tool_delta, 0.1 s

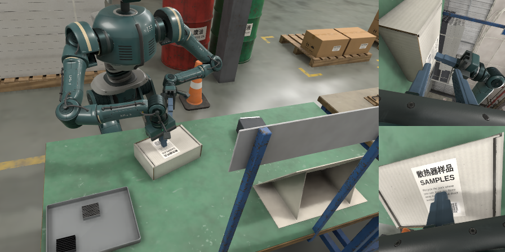R -36 802 817, 14 99 10, -80 17 -58, 0. L -18 769 976, 7 17 -98, 0 -98 -17, 40. Base. Camera 1679, 6 65 76, 100 -9 0

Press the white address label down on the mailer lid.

R493501507500500500501 L518510488499500500520 B500500500
